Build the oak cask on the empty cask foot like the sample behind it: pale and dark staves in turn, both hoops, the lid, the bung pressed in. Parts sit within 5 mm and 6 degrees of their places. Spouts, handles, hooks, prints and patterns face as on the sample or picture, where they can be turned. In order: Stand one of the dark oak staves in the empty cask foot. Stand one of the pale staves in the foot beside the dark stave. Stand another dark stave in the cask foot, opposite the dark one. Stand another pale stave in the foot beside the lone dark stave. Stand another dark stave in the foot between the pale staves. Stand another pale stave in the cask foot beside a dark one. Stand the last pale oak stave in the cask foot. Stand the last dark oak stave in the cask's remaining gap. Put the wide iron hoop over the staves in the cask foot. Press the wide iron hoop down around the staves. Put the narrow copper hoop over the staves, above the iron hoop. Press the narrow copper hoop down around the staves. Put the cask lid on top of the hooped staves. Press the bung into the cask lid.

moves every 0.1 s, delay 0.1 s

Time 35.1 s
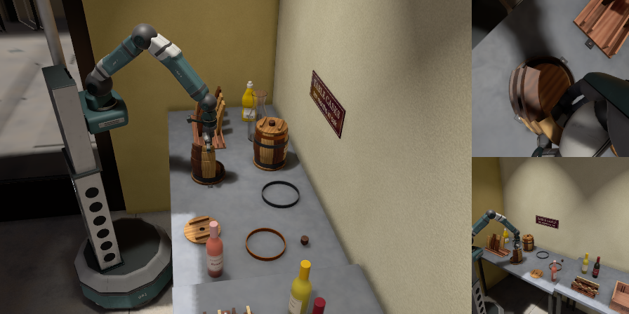C535 R481748607509579439496561579010t517528608i519561606m506545563e421627634

Rt500495500i500505501
Rt499491499i498512501m500499505
Rt499493500m500498507
Rt499496499i498507501m500498507
Rt500500499m500500506
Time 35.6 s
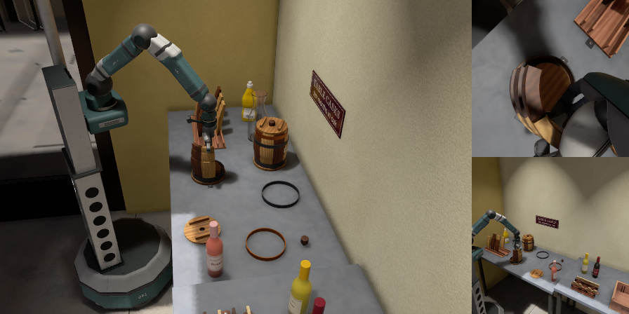C535 R481748607509579439496561579024t516519608i517572607m506544567e421627634

Rm500500504
R500499500t500501499m500500503
hold
R500498500
R500493501
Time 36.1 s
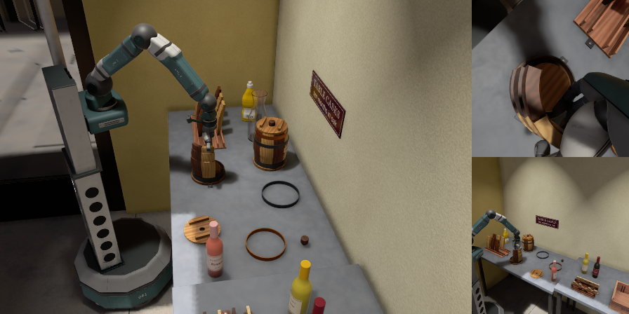C535 R481748607509579439496561579025t516519607i516574607m506543574e421626634

R500486501
R499479501500499500500
R499474501
R500471501
R500470502500501500500t499495503i499506504
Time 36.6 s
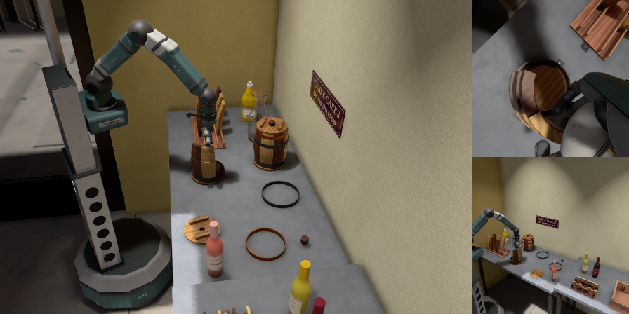C535 R481739607510579439495562579025t516519607i516574607m506543574e417622636

R500478510501507501500t499492506i499508506
R499488522501514501500i499507505
R499496538501521501500
R498500550501525501500
R497501558501528501500
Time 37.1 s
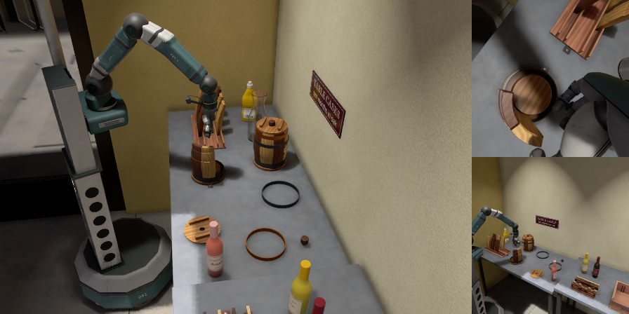C535 R480730616498580439509560579036t515511612i515582613m506543574e413618640

R497501562501529501500
R496500564501528501500
R496499564501528500500
R496499564501528500500
R496499564501528501500
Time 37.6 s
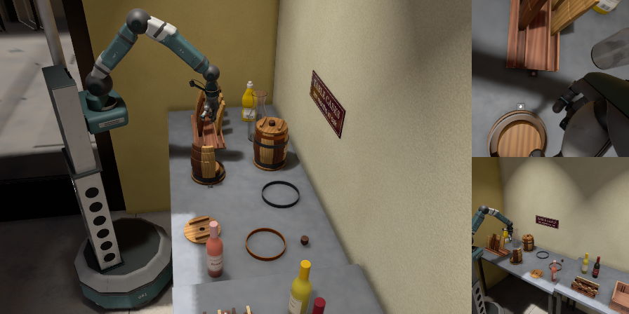C535 R477730649468581450546559566037t515511613i515582613m506543574e413617653

R496499564501527501500
R496499563500525501500
R495499563500524501500
R495499562500524500500
R495499558500522500500
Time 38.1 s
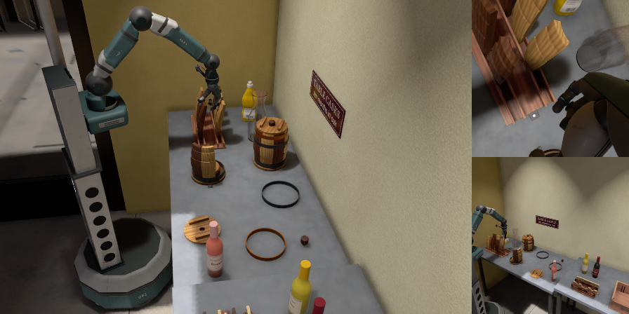C535 R474729683448580471570560539037t515511613i515582613m506543574e413618666

R495499551500520500500
R496499540500516500500
R497499529500512500500
R499499515
R500500505500502500500
